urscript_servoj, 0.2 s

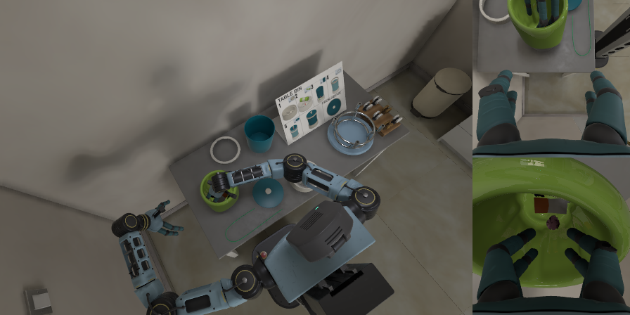R joints 73 -13 -82 62 59 -81 -45, 483 172 136, 24 14 -96, -50 86 0, 45, tips 19 -30 131, 19 31 131, -19 31 131, -19 -30 131. L joints 80 81 -71 88 118 -95 10, 443 391 266, 0 -50 -87, -100 0 0, 112, tips 19 66 131, 19 -66 131, -19 -66 131, -19 66 131. Torso joints 668. Base. Camera 91 176 1313, 38 -14 -91, -52 -85 -9
servoj([1.2759, -0.2347, -1.4272, 1.0891, 1.0210, -1.4200, -0.7932]) # right
rq_move(153) # right
set_thumb([0.019, -0.030, 0.131]) # right
set_index([0.019, 0.031, 0.131]) # right
set_middle([-0.019, 0.031, 0.131]) # right
set_ring([-0.019, -0.030, 0.131]) # right
servoj([1.3881, 1.4182, -1.2336, 1.5317, 2.0575, -1.6521, 0.1702]) # left
rq_move(0) # left
set_thumb([0.019, 0.066, 0.131]) # left
set_index([0.019, -0.066, 0.131]) # left
set_middle([-0.019, -0.066, 0.131]) # left
set_ring([-0.019, 0.066, 0.131]) # left
set_torso([0.668])
set_base([0.000, 0.000, 0.0000])

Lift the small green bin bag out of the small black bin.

servoj([1.3359, -0.2323, -1.3729, 1.1220, 1.0540, -1.4940, -0.7898]) # right
rq_move(167) # right
set_thumb([0.019, -0.028, 0.131]) # right
set_index([0.019, 0.027, 0.131]) # right
set_middle([-0.019, 0.027, 0.131]) # right
set_ring([-0.019, -0.026, 0.131]) # right
servoj([1.3845, 1.4159, -1.2354, 1.5394, 2.0568, -1.6429, 0.1762]) # left
rq_move(31) # left
set_thumb([0.019, 0.054, 0.131]) # left
set_index([0.019, -0.054, 0.131]) # left
set_middle([-0.019, -0.054, 0.131]) # left
set_ring([-0.019, 0.054, 0.131]) # left
set_base([0.000, 0.000, 0.0003])
